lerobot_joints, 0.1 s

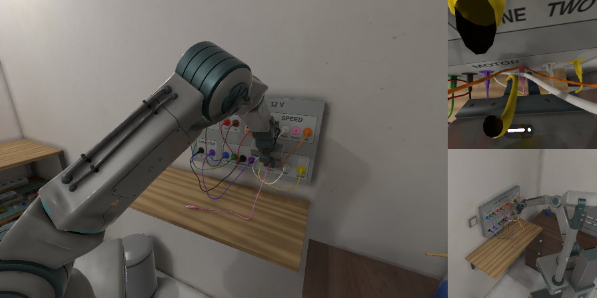R joints 5 44 40 85 -36 25 10, 712 279 160, 48 37 -80, 59 -81 -1, 19. Torso joints 554. Base. Camera 212 -313 487, 42 84 -34, 90 -44 2
{"j1.pos": 5.1, "j2.pos": 44.5, "j3.pos": 39.6, "j4.pos": 84.9, "j5.pos": -36.2, "j6.pos": 24.7, "j7.pos": 9.7, "grip.pos": 17, "t1.pos": 554.1, "forward.pos": 0.0, "left.pos": 0.0, "turn_left.pos": 0.0}

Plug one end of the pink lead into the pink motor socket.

{"j1.pos": 5.1, "j2.pos": 44.4, "j3.pos": 39.6, "j4.pos": 85.0, "j5.pos": -36.2, "j6.pos": 24.7, "j7.pos": 9.7, "grip.pos": 27, "t1.pos": 554.1, "forward.pos": -0.2, "left.pos": 0.0, "turn_left.pos": 0.0}
